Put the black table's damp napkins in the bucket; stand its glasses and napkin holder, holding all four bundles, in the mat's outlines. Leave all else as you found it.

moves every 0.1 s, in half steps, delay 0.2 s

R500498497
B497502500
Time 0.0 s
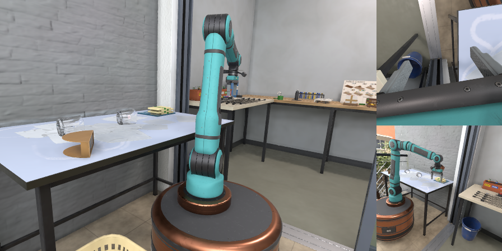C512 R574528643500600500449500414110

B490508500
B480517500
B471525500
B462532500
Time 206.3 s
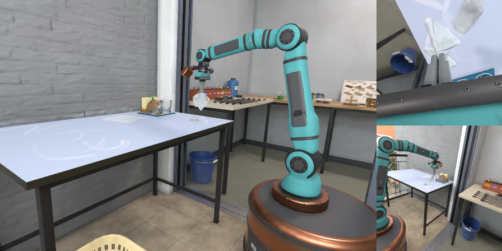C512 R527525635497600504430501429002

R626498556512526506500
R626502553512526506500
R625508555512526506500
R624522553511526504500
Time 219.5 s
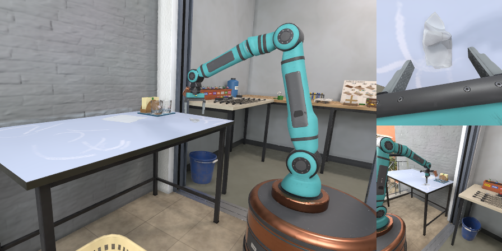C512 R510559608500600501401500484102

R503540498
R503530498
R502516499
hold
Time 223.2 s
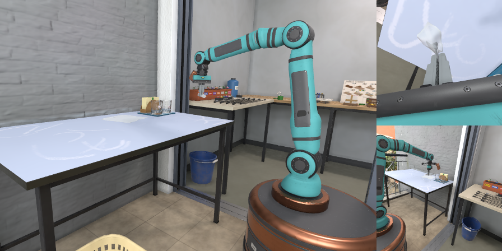C512 R520530615500600500401500484002

R597496568511492504500
R607498575512490503500
R611498577512490503500
R613498579511490502500
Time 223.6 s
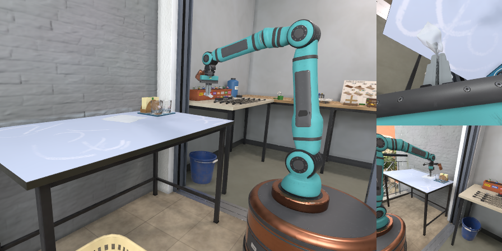C512 R534530624497600504402498480002

R613498579511490502500
R611502577511490502500
R610510575514490502500
R607522575514490502500
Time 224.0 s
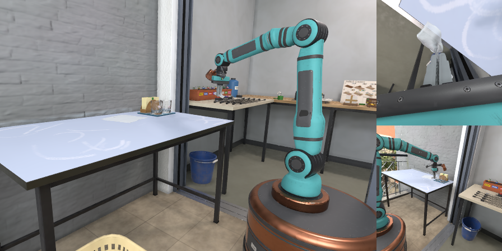C512 R556530640495599511404498473002

R603538573513490501500
R594560567511492502500
R583580558510492500500
R566602546508494501500
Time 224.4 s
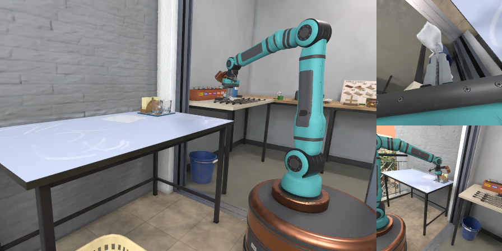C512 R572534652493598518405499468002

R549616533506494501500
R533626521
R520628510503498500500
R510630503
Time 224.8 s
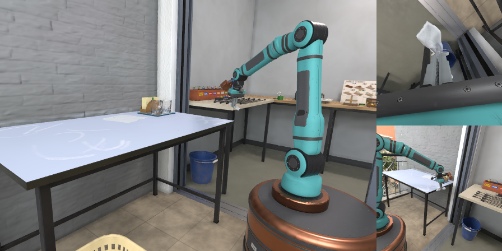C512 R583553660491597521407499464002

R504630499
R502632499
R500632500
R496632505
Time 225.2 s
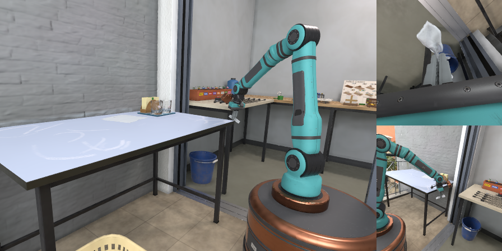C512 R585576662491597522407499464002

R494630509503500500500
R491628519
R489626528504500502500
R484622542506500501500
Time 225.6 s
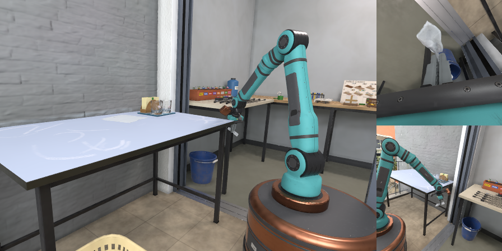C512 R584600663491597523407500464002

R478618554507500502500
R473606567507500502500
R469598580508500504500
R464586593511500504500
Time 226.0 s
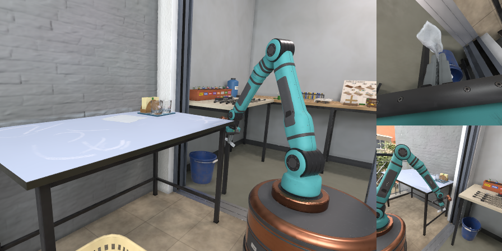C512 R581622671490596525407500464002

R462576600514498505500
R457560611514498505500
R455548615514500505500
R453536622514500505500
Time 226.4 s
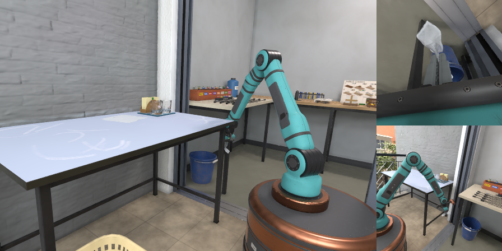C512 R575638687488594531407500464002

R451528623514500505500
R452518627515500507500
R452512627515500507500
R452510627516500505500
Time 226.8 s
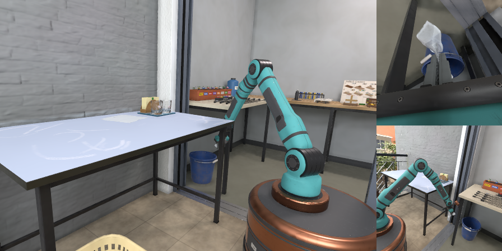C512 R567646709485592537407500464002

R451508628516500505500
R451508628516500505500
R451508628515500507500
R452508627514500505500
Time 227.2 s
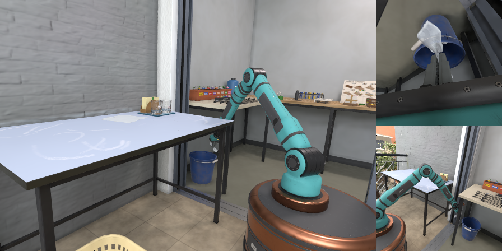C512 R558649732483588545407500464002

R452512627514500505500
R453522624514500505500
R455538618512500503500
R458560605510500503500
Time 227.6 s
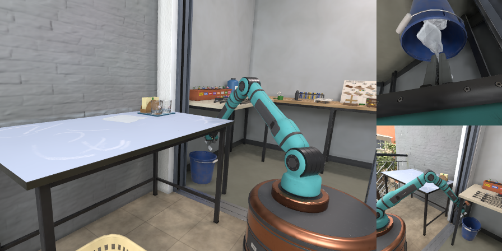C512 R549652754480584551406500465002

R463578594
R469594580
R474604569501498502500
R477610559500498500500
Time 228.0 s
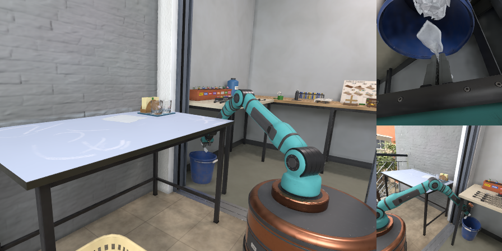C512 R542664773479581554406500465002

R479608555
R482592546499500498500
R487568537500500500540
R491536522500500500540
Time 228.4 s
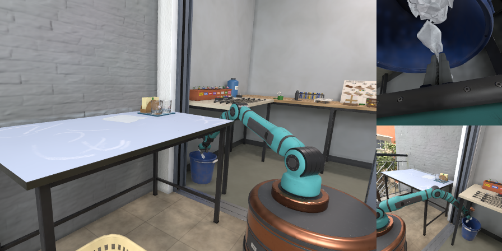C512 R538684784479582554407500464002

R497514510501500502540
R498498501500500500535
hold
R500496497500500500500
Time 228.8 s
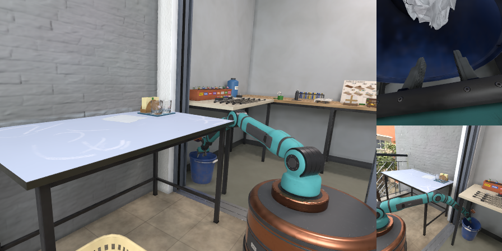C512 R536691788479582553407500464063

hold
hold
R500494500
hold
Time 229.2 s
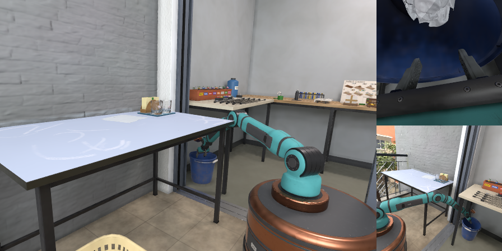C512 R536692787479582553407500464069

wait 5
R499494498
hold
hold
R509474481
R516450461
R525420437
